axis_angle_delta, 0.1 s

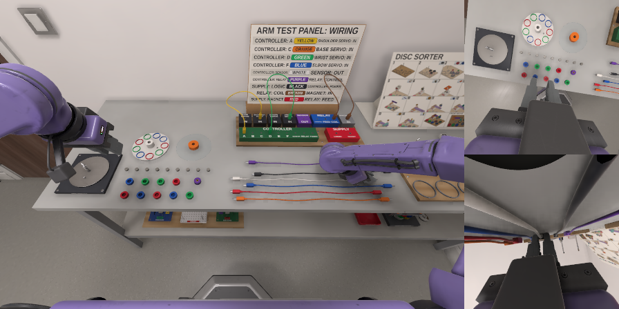R 476 -482 18, 0 -83 -56, 100 -1 0, 11. L 421 291 245, 37 0 -93, 0 -100 0, 21. Head 0 52. Camera 125 0 594, 62 0 -78, 0 -100 0

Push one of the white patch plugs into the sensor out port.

right position: 0.1 0.0 0.6; rotation: 0.89 -0.07 -0.45 0.7; gripper: 0.0
left position: 0.0 0.0 0.0
